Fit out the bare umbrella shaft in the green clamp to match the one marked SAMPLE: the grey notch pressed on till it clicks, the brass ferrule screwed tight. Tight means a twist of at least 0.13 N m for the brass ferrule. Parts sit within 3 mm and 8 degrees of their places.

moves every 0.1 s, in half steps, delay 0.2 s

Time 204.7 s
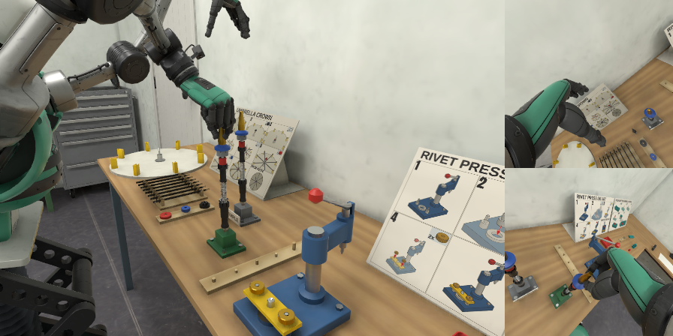C519 R479541434508598515590500456000t511537622i516558624m506545562r490543556l478541551e454475355 L481484501500600500410500456096t515512623i521394624m504394625r487393622l472396602e409503496

Rt518530484
Rt513523490i504479490
R502498511t505508498i501492498
R501498508502498500500t500499500i499500500
R501498508500494500500t500498500i499501500
R501500504500488500500t502498500i500501499
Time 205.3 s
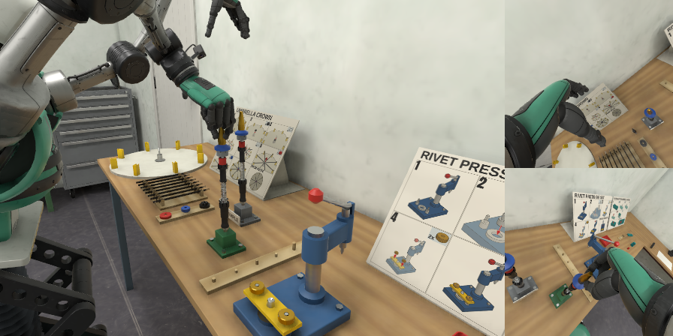C519 R479541434508598516589500455001t510537623i516560625m506545562r490543556l478541551e454475356 L481484501500600500410500456096t515512623i521394624m504394625r487393622l472396602e409503496

R500500502504478499500t502498500i500500499
R498500498507470497500t503493501i500504500m500500502r500499501l500499501
R501500496509468497500t504485501i500512500m500497504r500499502l501498503
R501500496509468497500t503482501i500520500m500497506r500498506l501498505
R500502498508466499500t503487501i500513501m500500506r500499504
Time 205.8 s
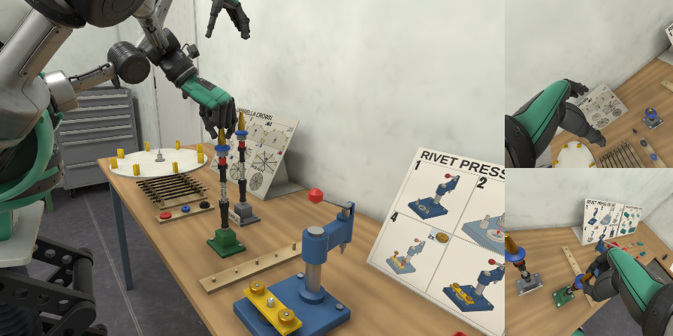C519 R479541435506598519595500468007t511532623i515564625m506545563r490542556l478541551e455477351 L481485502500600500410500456096t515512623i521394624m504394625r487393622l472396602e409503497

R500504498508466499500i500504501m500500506
R503504496508466499500i500499500m500501505r500500502l500500502
R503506496508466499500e502528452
R502508498508468501500m500500502r500500502l500500502
R502508498510468502500r500500502l500500502
